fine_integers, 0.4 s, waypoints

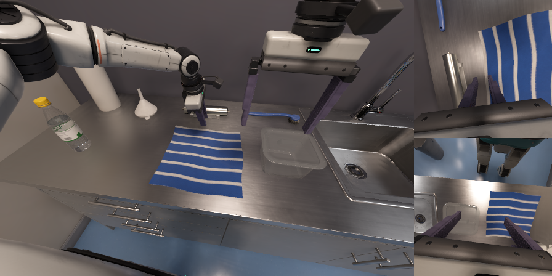R 432 -83 1144, 0 0 -100, 0 100 0, 128. L 623 131 975, 28 -11 -95, -96 -8 -27, 30. Base. Camera 149 17 1350, 69 15 -71, 21 -98 0
43163,-8274,114388,5,31404,40,12800,62290,13094,97462,-21887,20501,-4333,3001,0,0,0

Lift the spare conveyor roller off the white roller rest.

43231,-8247,114359,8,31407,37,12800,65821,14278,98642,-21925,20599,-4241,7001,-19,8,2
